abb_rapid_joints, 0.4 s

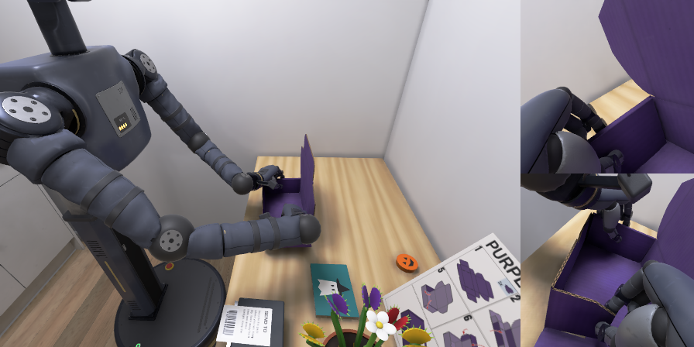R joints 45 13 -45 46 93 -75 -72, 538 -39 44, -26 25 -93, 11 97 23, 0, tips 14 41 122, 17 52 124, 6 45 63, -10 43 56, -21 42 50. L joints 24 11 -56 82 -41 -103 116, 540 180 53, 45 32 -83, -30 -82 -48, 3, tips 17 -37 122, 15 -65 125, 6 -45 63, -10 -44 55, -22 -42 51. Torso joints 788. Base. Camera 520 -613 660, -6 82 -57, 100 5 -4
T_ROB_R: MoveAbsJ [45.3,12.6,-45.0,45.9,92.8,-75.4,-72.1], vmax, fine, tool0;
T_ROB_R: g_MoveTo 0.0;
T_ROB_R: Set_thumb [13.8,41.1,122.2];
T_ROB_R: Set_index [16.6,52.4,124.3];
T_ROB_R: Set_middle [6.4,44.9,62.6];
T_ROB_R: Set_ring [-10.1,43.0,56.5];
T_ROB_R: Set_little [-20.9,42.1,50.4];
T_ROB_L: MoveAbsJ [23.6,11.4,-55.9,81.8,-40.6,-102.7,115.9], vmax, fine, tool0;
T_ROB_L: g_MoveTo 3.1;
T_ROB_L: Set_thumb [17.4,-36.9,122.5];
T_ROB_L: Set_index [15.5,-65.1,124.8];
T_ROB_L: Set_middle [6.5,-44.9,63.0];
T_ROB_L: Set_ring [-10.1,-43.8,54.5];
T_ROB_L: Set_little [-22.2,-42.0,51.1];
Set_torso [788.0];
Set_base [0.0,0.0,0.0];

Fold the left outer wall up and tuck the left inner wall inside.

T_ROB_R: MoveAbsJ [45.9,11.3,-45.2,41.9,93.2,-76.6,-73.1], vmax, fine, tool0;
T_ROB_R: Set_thumb [18.5,64.1,110.8];
T_ROB_R: Set_index [22.0,27.3,110.7];
T_ROB_R: Set_middle [6.4,44.9,62.5];
T_ROB_R: Set_ring [-10.5,43.4,56.2];
T_ROB_R: Set_little [-21.7,41.2,51.1];
T_ROB_L: MoveAbsJ [23.0,12.0,-54.2,84.7,-39.7,-102.6,116.5], vmax, fine, tool0;
T_ROB_L: g_MoveTo 5.4;
T_ROB_L: Set_thumb [17.4,-34.9,122.5];
T_ROB_L: Set_index [15.4,-66.4,125.6];
T_ROB_L: Set_middle [6.4,-45.0,63.7];
T_ROB_L: Set_ring [-11.1,-43.8,55.4];
T_ROB_L: Set_little [-21.8,-42.0,51.2];
Set_torso [786.6];
